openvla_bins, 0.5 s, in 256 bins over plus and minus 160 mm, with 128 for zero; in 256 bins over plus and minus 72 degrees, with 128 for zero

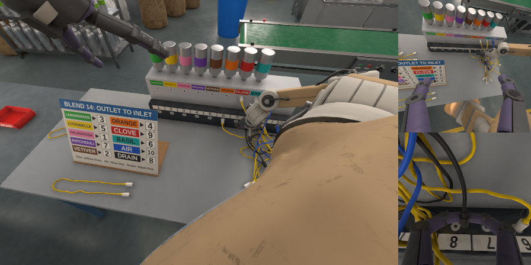R 237 -16 832, 9 24 97, -98 -15 13, 8, tips 0 -13 129, 0 12 129. L -133 -136 295, 33 12 94, 94 3 -33, 126, tips 0 75 146, 0 -74 147. Base. Head -45 52. Camera 705, 0 -61 -79

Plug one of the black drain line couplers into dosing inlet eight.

141 129 133 128 128 128 0 128 128 128 128 128 128 128 128 128 128 128 128 255 128 128 128 128 128 128 128 128 128 128 128
